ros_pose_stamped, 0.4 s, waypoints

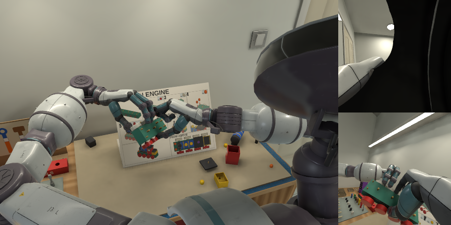R 651 114 255, 21 74 -64, 67 37 64, 27, tips 22 25 153, 22 90 155, 9 56 78. L 644 171 286, -64 -41 -65, 19 73 -65, 46, tips 22 -25 153, 33 -91 155, 9 -92 155. Base. Camera -66 326 822, 78 -28 -56, -33 -94 2
right_pose: {position: {x: 0.6507, y: 0.1143, z: 0.2546}, orientation: {x: -0.374, y: -0.825, z: -0.418, w: 0.060}}
right_gripper: {position: 0.0273}
right_thumb: {thumb_x: 0.0220, thumb_y: 0.0252, thumb_z: 0.1533}
right_index: {index_x: 0.0220, index_y: 0.0899, index_z: 0.1545}
right_middle: {middle_x: 0.0090, middle_y: 0.0559, middle_z: 0.0781}
left_pose: {position: {x: 0.6436, y: 0.1714, z: 0.2859}, orientation: {x: -0.209, y: -0.884, z: 0.299, w: 0.293}}
left_gripper: {position: 0.0464}
left_thumb: {thumb_x: 0.0215, thumb_y: -0.0245, thumb_z: 0.1535}
left_index: {index_x: 0.0333, index_y: -0.0912, index_z: 0.1546}
left_middle: {middle_x: 0.0092, middle_y: -0.0915, middle_z: 0.1549}
base: {forward: 0.0000, left: 0.0000, turn_left: 0.000}

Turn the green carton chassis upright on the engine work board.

right_pose: {position: {x: 0.6426, y: 0.1041, z: 0.1950}, orientation: {x: -0.495, y: -0.816, z: -0.296, w: 0.038}}
right_gripper: {position: 0.0122}
right_thumb: {thumb_x: 0.0234, thumb_y: 0.0362, thumb_z: 0.1514}
right_index: {index_x: 0.0238, index_y: 0.0786, index_z: 0.1526}
right_middle: {middle_x: 0.0090, middle_y: 0.0559, middle_z: 0.0780}
left_pose: {position: {x: 0.6606, y: 0.2021, z: 0.3278}, orientation: {x: -0.153, y: -0.914, z: 0.272, w: 0.258}}
left_thumb: {thumb_x: 0.0216, thumb_y: -0.0247, thumb_z: 0.1535}
left_index: {index_x: 0.0333, index_y: -0.0904, index_z: 0.1546}
left_middle: {middle_x: 0.0091, middle_y: -0.0916, middle_z: 0.1548}
